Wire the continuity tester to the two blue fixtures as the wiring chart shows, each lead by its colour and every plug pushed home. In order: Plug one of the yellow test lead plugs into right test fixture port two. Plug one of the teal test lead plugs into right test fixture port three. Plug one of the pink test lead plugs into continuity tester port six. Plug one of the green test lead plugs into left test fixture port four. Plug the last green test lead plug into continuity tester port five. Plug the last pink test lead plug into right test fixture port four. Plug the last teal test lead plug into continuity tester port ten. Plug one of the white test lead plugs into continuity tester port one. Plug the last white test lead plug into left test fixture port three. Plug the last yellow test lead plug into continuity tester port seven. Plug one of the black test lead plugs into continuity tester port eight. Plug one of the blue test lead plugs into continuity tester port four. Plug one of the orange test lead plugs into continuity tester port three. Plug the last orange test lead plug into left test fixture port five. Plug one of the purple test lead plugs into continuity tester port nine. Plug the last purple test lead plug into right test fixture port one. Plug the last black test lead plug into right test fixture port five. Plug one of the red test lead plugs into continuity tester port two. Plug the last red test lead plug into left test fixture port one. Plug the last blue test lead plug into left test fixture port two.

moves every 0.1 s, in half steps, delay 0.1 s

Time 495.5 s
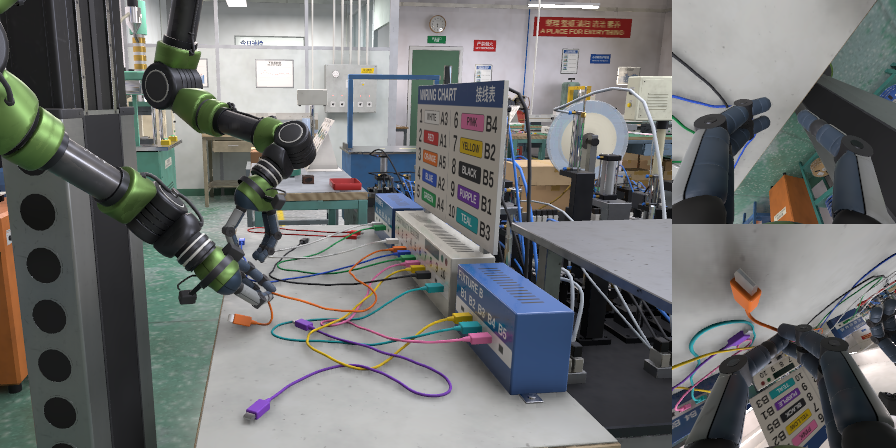C512 R470583484555557560456459580000t500497645i512502645m488504647e393486413 L458575523485598489420482443029t500524645i512477647m488477647e410494578

hold
hold
hold
R502500500
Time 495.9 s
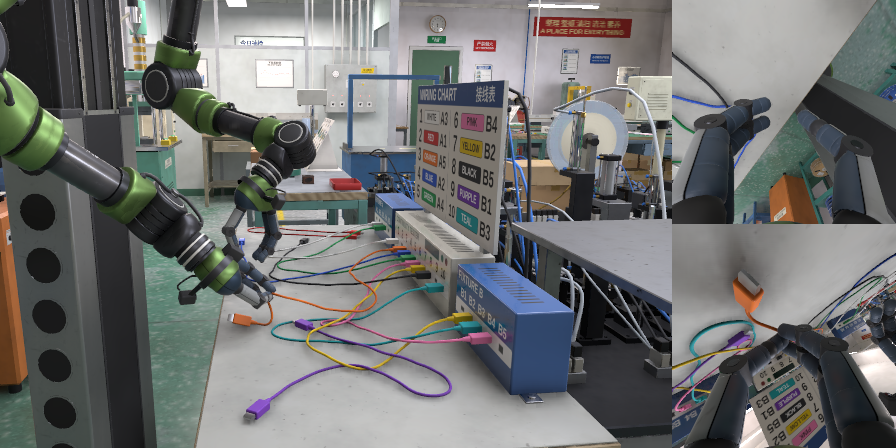C512 R470583484555557560456459580000t500497645i512502645m488504647e393486413 L458575523485598489420482443029t500524645i512477647m488477647e410494578

hold
hold
hold
hold
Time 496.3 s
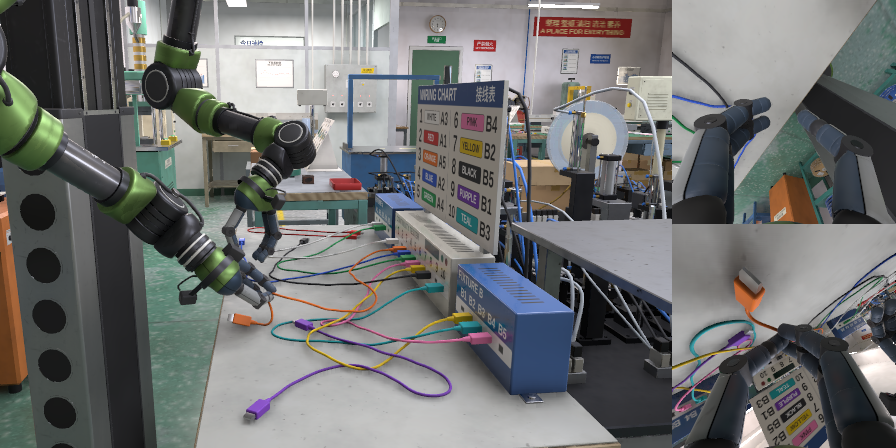C512 R471583484555557560456459580000t500497645i512502645m488504647e393486414 L458575523485598489420482443029t500524645i512477647m488477647e410494578

R500488502t500528481i500481489m500477487 L498502498504484499500
R500476502t500517488i500490494m500486492 L495504495506468497500
R500464502t500497497i500506499m500504498 L493506493510454497500
R500458500496500503500t500485500i500516501m500514500 L493506491509448495500
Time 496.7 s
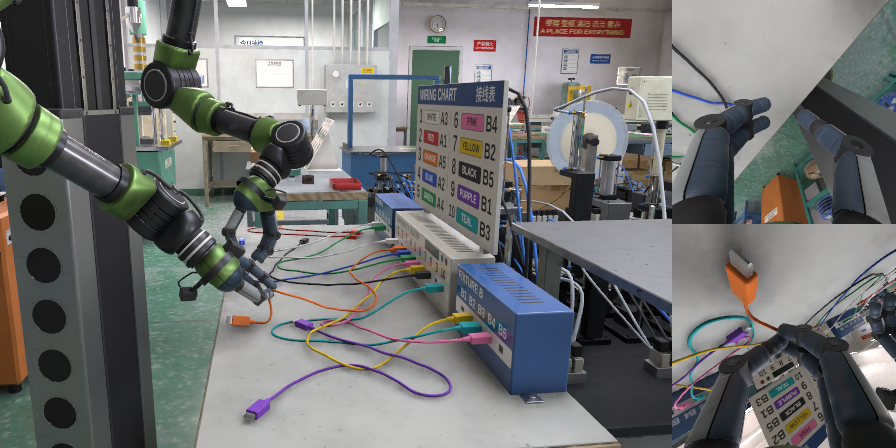C512 R471581484555557560456459580000t500496645i512502645m488504647e392486413 L458575522487599490426484435029t500524645i512477647m488477647e409494579

R508462499480502517500t500482501i500518502m500517501 L493506491509446495500
R514472498462502533500t500482502i500517502m500517501 L493506491509446495500
R518480498448502549500t500492501i500512501m500512500 L493506491509446493500
R518484500441502558500t500499500 L493506493509446493500
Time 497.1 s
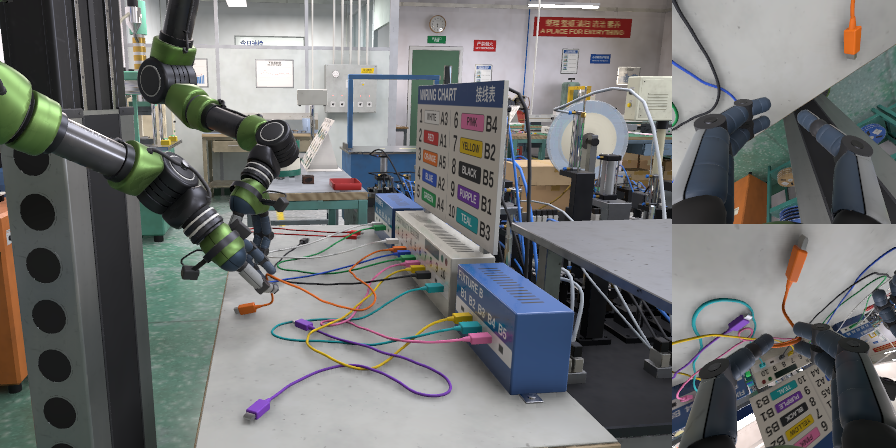C512 R472576483550570552461465585025t500478645i512520646m488520646e390485413 L457577520492599493448490415029t500524645i512477647m488477647e405492584

R516486502438502563500t500502500 L493506493509446493500
R516488502438502563500i500501500m500501500 L495506491507446495500
R516488500438502563500i500499500m500499500 L495506491507446495500
R518488500439504559500i500497500m500497500 L495506491507450495500
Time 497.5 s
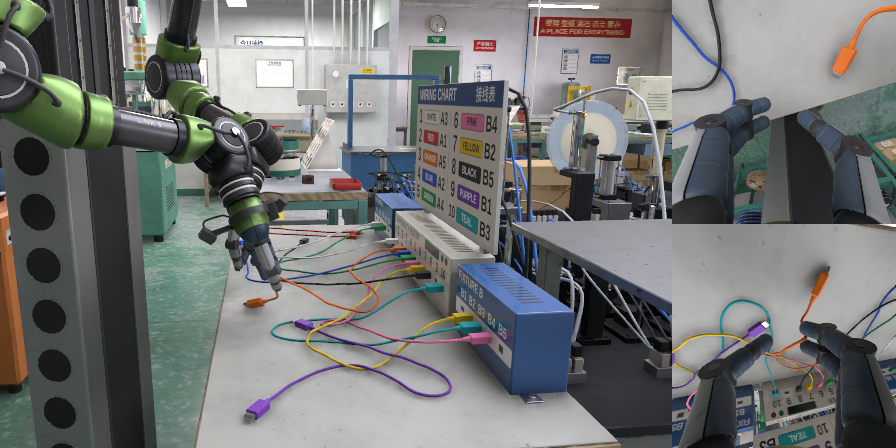C512 R474574483523594524470484594029t500479645i512525647m488525646e396492426 L456578519497600497475497403029t500524645i512477647m488477647e406489593

R514488500456504544500i500496500m500495500 L495504493505464495500
R508492501473502526500i500495500m500495500
hold
L497500496
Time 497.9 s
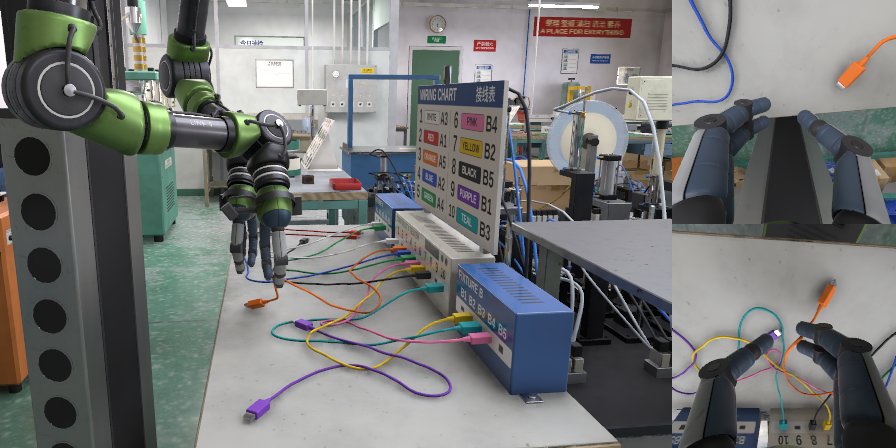C512 R476573482501600501473499596024t500480645i512521647m488521646e409498440 L456578518499600500494500400029t500524645i512477647m488477647e411488600

hold
L498500498
hold
hold
L499494496494504501500
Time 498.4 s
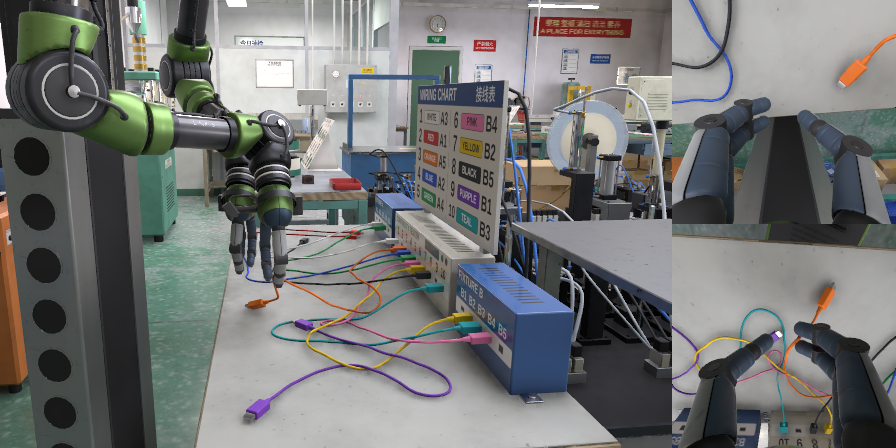C512 R476573482500600500473500596023t500480645i512519646m488519646e410498441 L455578518499600500495500400029t500524645i512477647m488477647e411488600

L501488492486512500500
L505484481477524497500
L510486468471538492500
L516494455464550485500
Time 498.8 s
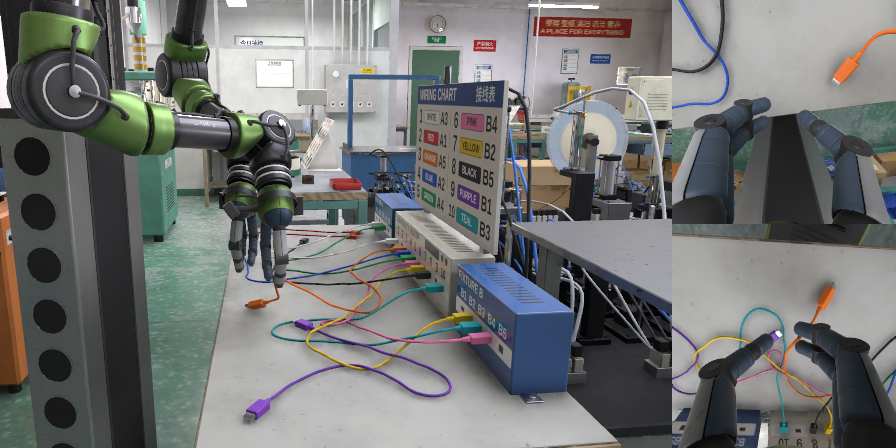C512 R476573482500600500473500596023t500480645i512519647m488519646e410498441 L456577517499600494489494401029t500524645i512477647m488477647e409488599

L525502444457558478500
L532510439448554477500
L538516440445542479500
L541528448450526487500
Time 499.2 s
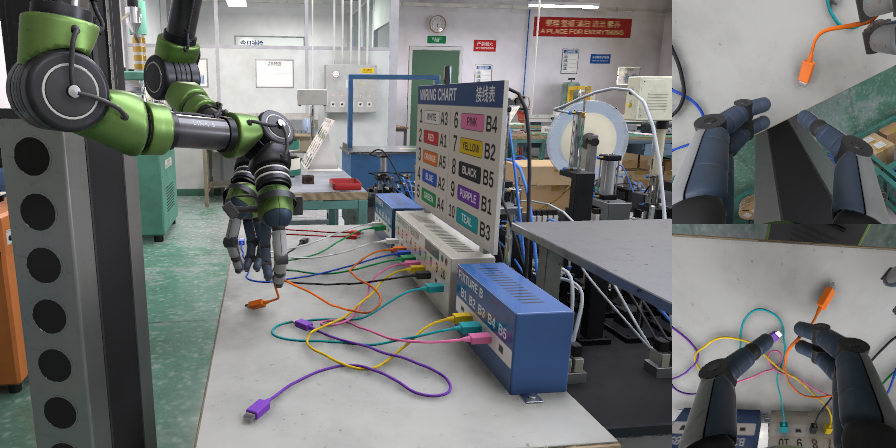C512 R476573482500600500473500596023t500480645i512519647m488519646e410498441 L460578508504595469457474414029t500524645i512477647m488477647e406491587

L539536458459512494500
L529530474471504498500
hold
hold
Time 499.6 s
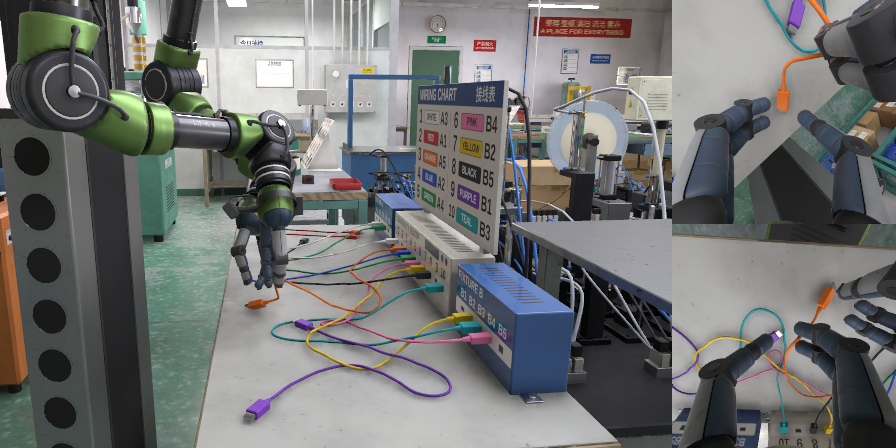C512 R476573482500600500473500596023t500480645i512519647m488519646e410498441 L465582501505586450449459424029t500524645i512477647m488477647e409494579

hold
R498498500
hold
L500502498504498499500
